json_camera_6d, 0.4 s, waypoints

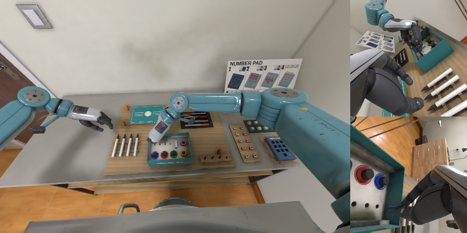R -98 97 547, -39 36 85, -53 67 -52, 0, tips 15 38 124, 16 56 126, 6 45 64. L -298 50 522, 19 59 78, -97 22 8, 17, tips 15 -25 125, 15 -70 125, 6 -43 74. Base. Camera 1392, 0 -62 -78
{"right": {"position": [-0.098, 0.097, 0.547], "rotation": [0.756, 0.651, 0.072, -0.527, 0.671, -0.522], "gripper": 0.000, "thumb": [0.015, 0.038, 0.124], "index": [0.016, 0.056, 0.126], "middle": [0.006, 0.045, 0.064]}, "left": {"position": [-0.298, 0.050, 0.522], "rotation": [0.129, 0.776, -0.617, -0.972, 0.221, 0.075], "gripper": 0.017, "thumb": [0.015, -0.025, 0.125], "index": [0.015, -0.070, 0.125], "middle": [0.006, -0.043, 0.074]}, "base": [0.000, 0.000, 0.000]}

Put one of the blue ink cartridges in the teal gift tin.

{"right": {"position": [-0.098, 0.110, 0.563], "rotation": [0.755, 0.651, 0.077, -0.528, 0.674, -0.517], "gripper": 0.000, "thumb": [0.016, 0.047, 0.122], "index": [0.017, 0.048, 0.123], "middle": [0.006, 0.045, 0.064]}, "left": {"position": [-0.297, 0.050, 0.522], "rotation": [0.129, 0.776, -0.617, -0.972, 0.221, 0.076], "gripper": 0.017, "thumb": [0.015, -0.025, 0.124], "index": [0.015, -0.069, 0.125], "middle": [0.006, -0.043, 0.074]}, "base": [0.000, 0.000, 0.000]}
